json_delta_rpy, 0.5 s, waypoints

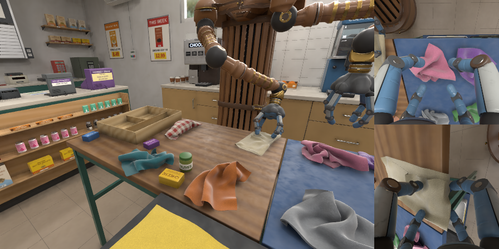R 322 282 1, 58 -2 -81, -55 73 -41, 89, tips 0 -55 179, 54 0 179, 0 54 179, -55 0 179. L 380 557 159, 0 0 -100, -71 71 0, 79, tips 0 49 179, 49 0 179, 0 -49 179, -49 0 179. Base. Camera 1256 401 391, -77 -53 -36, -56 83 -2

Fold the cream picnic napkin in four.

{"right": {"position": {"x": 4.4, "y": 0.3, "z": 9.2}, "rotation": {"roll": 0.5, "pitch": 11.5, "yaw": 0.0}, "grip": 0.40, "thumb": {"thumb_x": 0.0, "thumb_y": 6.8, "thumb_z": -0.6}, "index": {"index_x": -7.2, "index_y": 0.0, "index_z": -1.3}, "middle": {"middle_x": 0.1, "middle_y": -7.3, "middle_z": -1.3}, "ring": {"ring_x": 7.0, "ring_y": 0.0, "ring_z": -1.4}}, "left": {"position": {"x": 0.1, "y": -0.1, "z": 0.0}, "thumb": {"thumb_x": 0.0, "thumb_y": -0.4, "thumb_z": 0.0}, "index": {"index_x": -0.4, "index_y": 0.0, "index_z": -0.1}, "middle": {"middle_x": 0.0, "middle_y": 0.6, "middle_z": -0.1}, "ring": {"ring_x": 0.6, "ring_y": 0.0, "ring_z": -0.1}}, "base": {"forward": -0.1, "left": 0.2, "turn_left": 0.0}}
